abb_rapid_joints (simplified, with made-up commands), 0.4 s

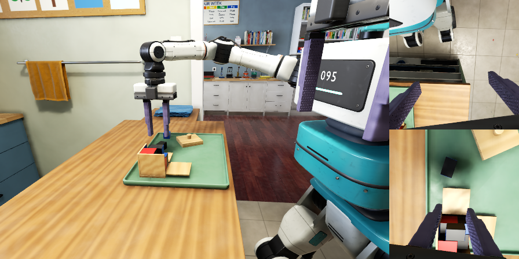R joints 109 33 -108 74 107 -87 -36, 556 -226 110, 0 0 -100, -96 27 0, 46. L joints 125 47 -75 124 -46 107 -93, 262 172 269, 0 0 -100, 0 100 0, 128. Torso joints 289. Base. Camera 492 442 350, -9 -94 -33, -100 9 -1
T_ROB_R: MoveAbsJ [108.8,33.3,-107.8,73.8,107.1,-87.5,-36.4], v10, fine, tool0;
T_ROB_R: g_MoveTo 46.2;
T_ROB_L: MoveAbsJ [124.6,46.7,-75.1,123.6,-46.1,107.0,-92.9], v10, fine, tool0;
T_ROB_L: g_MoveTo 128.0;
Set_torso [289.2];
Set_base [0.0,0.0,0.0];

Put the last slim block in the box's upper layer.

T_ROB_R: MoveAbsJ [106.5,44.0,-110.7,75.8,103.8,-84.2,-36.2], v300, fine, tool0;
T_ROB_R: g_MoveTo 40.2;
T_ROB_L: MoveAbsJ [124.5,46.8,-75.1,123.7,-46.2,107.0,-92.9], v10, fine, tool0;
Set_base [-0.1,0.0,0.0];
